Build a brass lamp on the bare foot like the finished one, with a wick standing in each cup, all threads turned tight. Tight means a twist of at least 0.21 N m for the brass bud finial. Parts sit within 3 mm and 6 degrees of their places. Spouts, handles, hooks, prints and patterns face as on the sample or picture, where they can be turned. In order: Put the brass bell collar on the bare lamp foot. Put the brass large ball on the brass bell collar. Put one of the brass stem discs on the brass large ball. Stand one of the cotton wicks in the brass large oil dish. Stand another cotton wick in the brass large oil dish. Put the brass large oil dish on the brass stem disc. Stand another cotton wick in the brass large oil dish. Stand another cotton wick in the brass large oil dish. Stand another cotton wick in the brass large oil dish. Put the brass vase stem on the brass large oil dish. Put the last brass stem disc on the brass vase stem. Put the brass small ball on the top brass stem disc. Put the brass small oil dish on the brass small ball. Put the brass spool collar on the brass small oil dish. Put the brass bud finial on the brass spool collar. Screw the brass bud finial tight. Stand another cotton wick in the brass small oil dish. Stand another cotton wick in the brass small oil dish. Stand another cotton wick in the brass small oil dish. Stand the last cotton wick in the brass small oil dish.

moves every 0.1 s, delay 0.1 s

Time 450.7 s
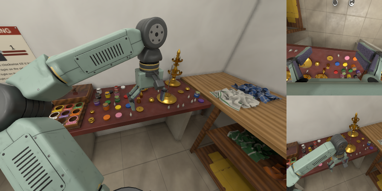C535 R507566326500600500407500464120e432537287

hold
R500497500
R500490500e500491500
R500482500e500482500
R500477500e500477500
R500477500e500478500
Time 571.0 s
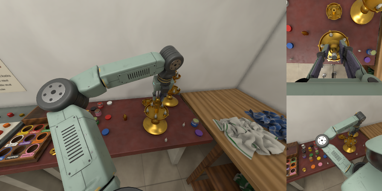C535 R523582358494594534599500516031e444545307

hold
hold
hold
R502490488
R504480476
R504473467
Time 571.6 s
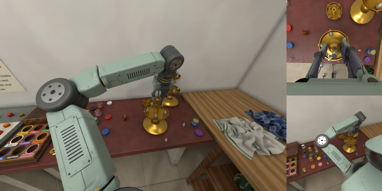C536 R523580356495594534599500516041e444544306

R500472465500501500500
R484483477501504500500
R469496494501507501500e473516485
R460509512502510501500e467530487
R461518525503512500500e468537488
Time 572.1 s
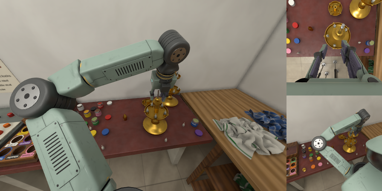C535 R518570344496593536599500510041e437542299

R469523534504514500500e475539493
R478525540505516500500
R487526545506517500500
R494527548506517499500
R501526548506517499500
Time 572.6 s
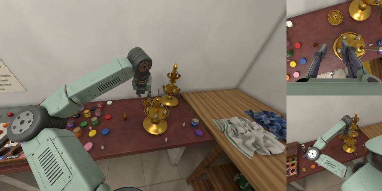C535 R502582363508590543598500482041e425562296

R505526548506517499500
R508526548505517498500
R510525548505516498500
R512525548506515497500
R514526548505516497500
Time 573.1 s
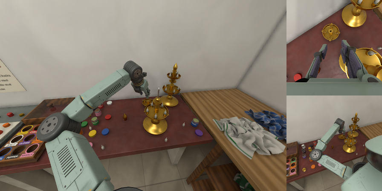C536 R505596389525586545588500452041e428577304

R514526545505515497500
R513528540505513497500
R510534532504511498500
R507538521502507499500
R505531511501503499500
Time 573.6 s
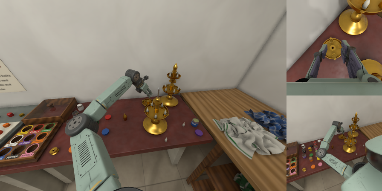C535 R511612411541581542572500431041e438590313

R502520504
R501511500501500500500
R500505500
hold
hold
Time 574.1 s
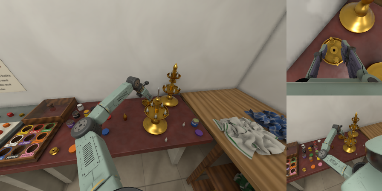C535 R512623414543580542570500429041e440595314

hold
R501508500e502508500
R501516501
R500518501
R499515500
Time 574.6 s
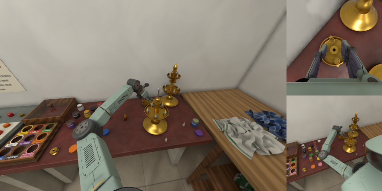C536 R512627414543580542570500429041e440598313

R500511500
R500508500
hold
hold
hold
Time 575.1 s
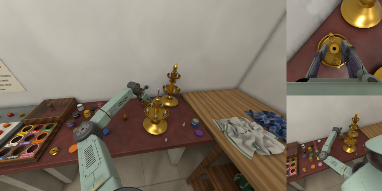C535 R512632414543580542570500429041e440601313

R500500500500500500473
hold
hold
hold
hold
hold
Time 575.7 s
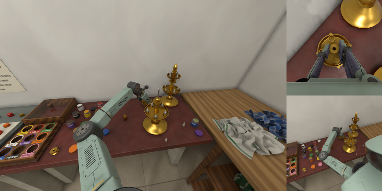C535 R512632414543580542570500429026e440601313

hold
hold
R500494500
R500484500
R500469500
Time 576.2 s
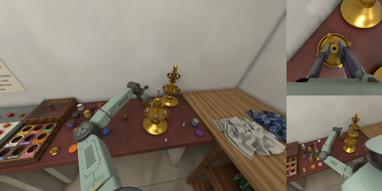C536 R512631414543580542570500429025e440601313

R500455499
R499448495500499500500
R498449489500497500500
R496451482501496500500
R495454474501495500500
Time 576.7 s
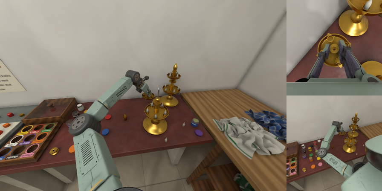C536 R512609412542580543572500430025e439589314

R493458469500494500500
R493460467500493499500
R493462466500493499500e486484485
R492462465499493500500
R492462466499493500500
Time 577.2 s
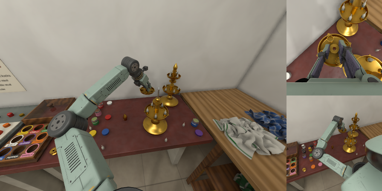C536 R508586395536580548580500439025e431577306

R493462466500492500500
R492461465500492500500
R492462466500493500500
R493463465500493499500
R494465464500492499500
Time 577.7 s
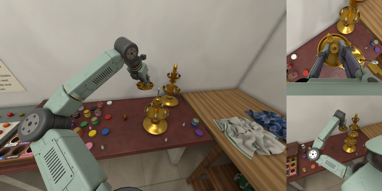C536 R504565376529580553587501452025e425563297

R497469460500491500500
R501477455500490500500e496479482
R508486452500489500500e497481484
R515494452500489500500
R522498454499489500500
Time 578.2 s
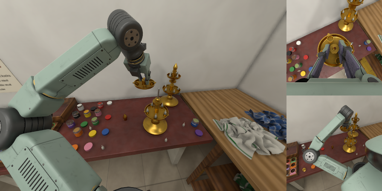C536 R504552353519580557595500468025e423552287

R526499457499489499500
R528500464500490499500
R527500474500491500500
R521500489499494500500e518482508
R512500503500497499500e513500519
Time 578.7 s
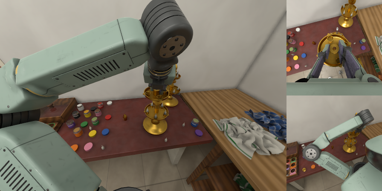C535 R517552332507580560599501487025e429535282

R505501510500499499500e507508519
R502500507e503505510
R501499502
hold
hold
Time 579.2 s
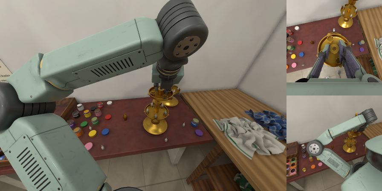C536 R521552335506580560599500490025e433536289

hold
R500499509500501500500
R501499518500502500500
R502499523500503500500
R502499524501504500500
R502499524501504500500
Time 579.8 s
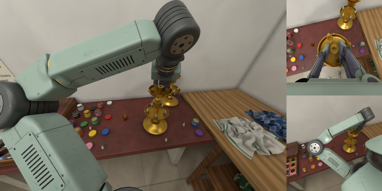C536 R521552341508580559599500487025e434537291

R502499524501504500500
R502499523500504500500
R502499522500504500500
R502500516
R501500509501501500500
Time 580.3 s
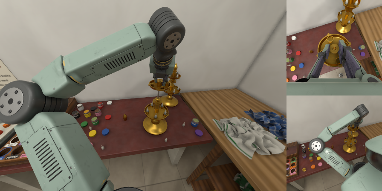C536 R523552355512580558598500480025e436540296

R500502503e499506504
R500504500e498506503
R500506499
R500506499
R500504499
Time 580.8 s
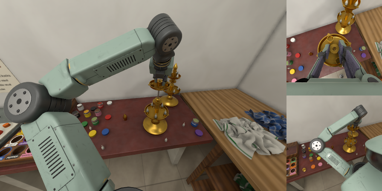C536 R523555357513580559598500479025e436542297

hold
hold
hold
hold
R500512500
R500525500
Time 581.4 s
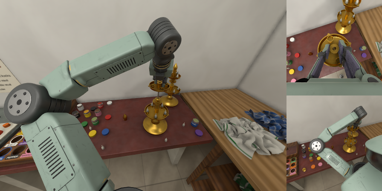C536 R523557357513580559598500479025e435543297

R499530500
R500527499
R500519499
R500511500500500500511
R500505500
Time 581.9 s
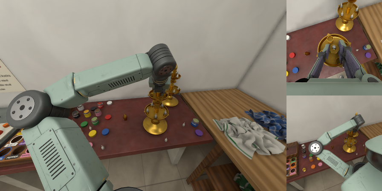C536 R523571357513580559598500479025e432548297

hold
hold
hold
hold
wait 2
R499490494
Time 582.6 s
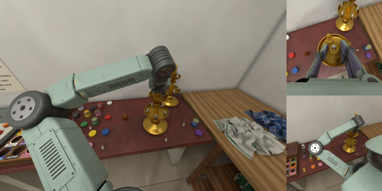C535 R523571357512580559598500479037e432549298

R497479487
R493473473
R488475462499500500512e490495484
R477484462
R466495468498499500500
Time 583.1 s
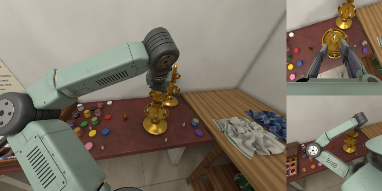C535 R518560344513580559598500479039e430545292

R457507478497498501500
R450516486496498501500
R449521490496498501500e471527457
R449521491496497501500e474526454
R450519490496497501500e479529459
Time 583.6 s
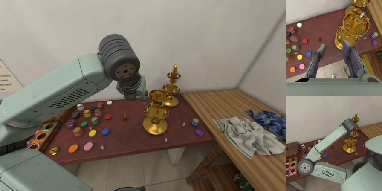C536 R493566334510583555598500482049e415557274

R450520491496498501500e483523451
R450520491497498501500e487523450
R449519490497497501500
R451519491496497501500e494523459
R451519491496498501500e498516456
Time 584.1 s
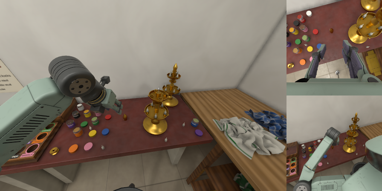C535 R466577329507586550599500486049e406573249

R449519490497498501500e500521460
R450519490497497501500e501525469
R450520491497497501500e503519471
R449520491497498501500e506506466
R450519491497498501500
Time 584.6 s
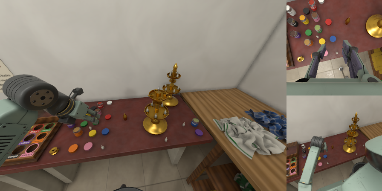C536 R438587324505589546599500490049e406584229

R450518490497497501500
R451519491497497500500
R450519491496497501500
R451519491496498501500
R450519490497498501500
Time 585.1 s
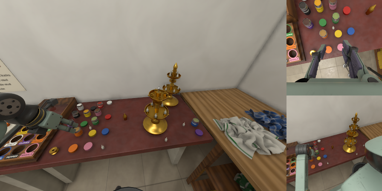C535 R410598319503592540600500494049e409589218

R450519491497497501500
R452520491497497501500
R455525492497498501500
R464530494498498501500
R476535497
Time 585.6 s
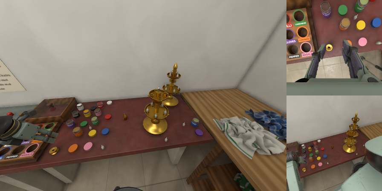C535 R384611314501594535600499498049e410593216

R489537499
R496530500
R500520500
R501510500
R500505500
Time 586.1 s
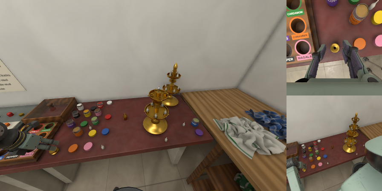C535 R379626313500594535600500499049e412601214

hold
hold
hold
R501507501
R501515501499500500500
R501517500
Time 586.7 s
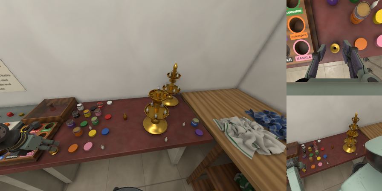C535 R379628313500594535600500499049e412603214

R500515500
R500511500
R500507500
hold
R500501500
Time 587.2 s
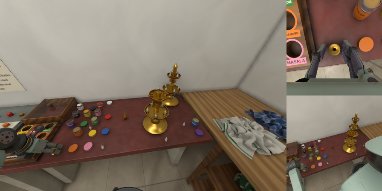C535 R379635313500594534600500499049e413606214

hold
hold
R501500500500500500474
hold
R500500500
hold
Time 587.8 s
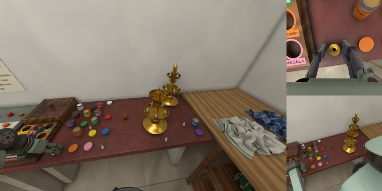C535 R379635313500594534600500499042e413606213

hold
hold
hold
hold
R500494500
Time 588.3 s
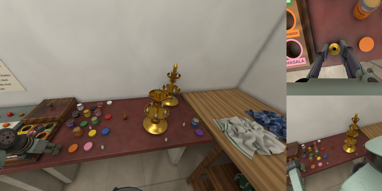C535 R379635313500594534600500499031e413606213

R500484500
R501470500
R501456500
R508451502
R519454504e495479507
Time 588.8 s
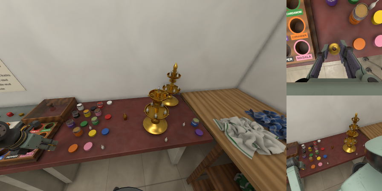C535 R380623313500594534600500499031e411599215

R531461507
R540472509
R546478511e498480500
R548480511e498471499
R548481511
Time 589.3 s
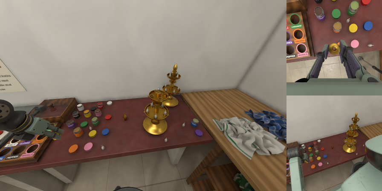C536 R398605317500594534600501499031e409589217

R549481511
R548482511
R549482511
R548481512
R549481512
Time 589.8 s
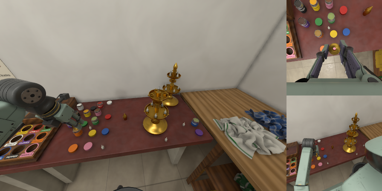C535 R424593323500594534600501499031e408576223

R548482511
R549481511
R548481511
R548481511
R548481511e507471534
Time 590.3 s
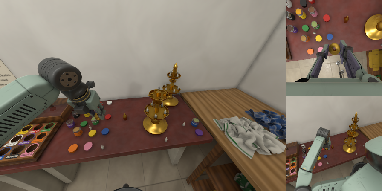C535 R451583329500594534600501499031e408561237

R549481511e507478540
R548482511e511478541
R548482512e516473537
R548480511e519472536
R548481511e521479541
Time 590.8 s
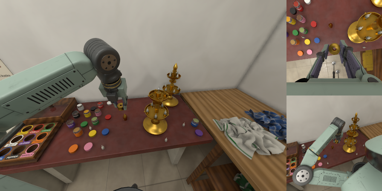C536 R478573335500594533600501499031e415546258

R547482511e522489548
R547482511e526488546
R548481511e530489546
R549481511e534488542
R545483514e535493541
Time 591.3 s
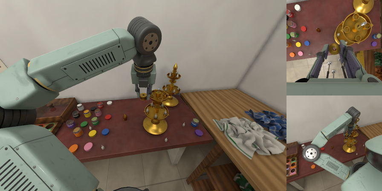C535 R505563341500594533600500499031e429537284

R539486519e534494535
R528491521e526494522
R513496518e514500514
R503499513e506509513
R500501508e502511511
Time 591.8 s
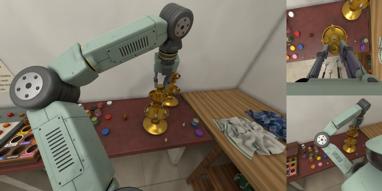C535 R523556350500594533600501499031e445534300

Re501507507
hold
R500500500
hold
hold
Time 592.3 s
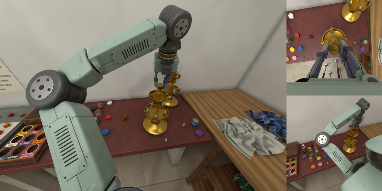C535 R523557352500594534600500499031e446537303

hold
R500499502504500500500
R499499504507500500500
R499500505508500500500
R499500505509500500500
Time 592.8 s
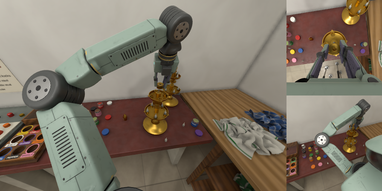C535 R523557354500592540600500499031e445537302

R499500505509500500500
R500499505509500500500
R500499505509500500500
R500500505509500500500
R499501504506500500500
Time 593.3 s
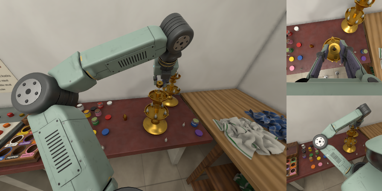C535 R523557357500583555600501499031e442537299

R500501502504500500500
R500503501
R500505500
R500507500
R500508500
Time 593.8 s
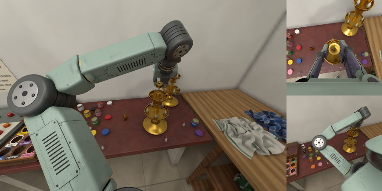C535 R523558358500580560600501499031e440538299

R500507500
hold
hold
hold
R499502500
R499499500
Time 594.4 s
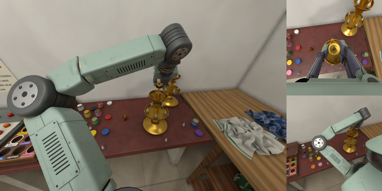C535 R523559358500580560600500499030e440538299

R500497497
R501496492
R501497490
R500499492
R500500495
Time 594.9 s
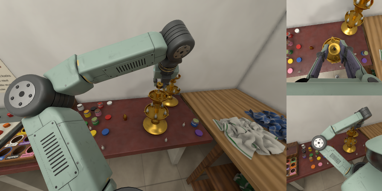C535 R523558355500580560600501499030e440537298

R500500497
hold
hold
hold
R500500507
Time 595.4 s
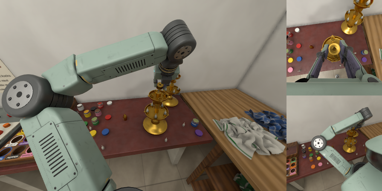C535 R523558353500580559600501499030e439537297

R500499513
R500500510
R500502505e501504504
R501504502
R501506500
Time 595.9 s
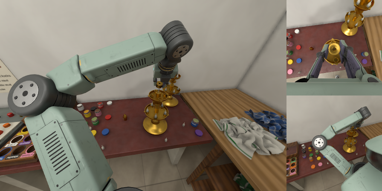C535 R523558357500580559600501499030e440538299

R500507499
R500509500
hold
R500509501
R500509501
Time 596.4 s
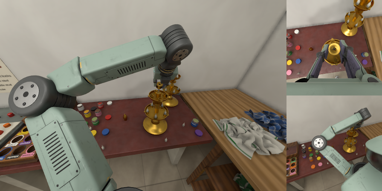C535 R523559357500580561600501499031e440539299

hold
R500508501
R500505500
R500502498
R500498494
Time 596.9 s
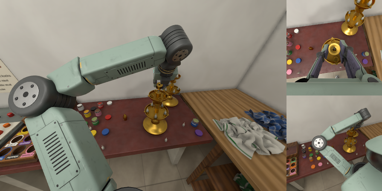C535 R523560357500580559600501499031e440539299

R500498490
R500500492
R500501496
hold
hold
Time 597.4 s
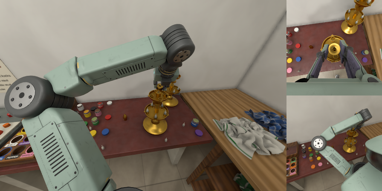C536 R523560353500580559600501499031e439538298

hold
R499497507
R499494512
R500496510
R501500505
R500503501
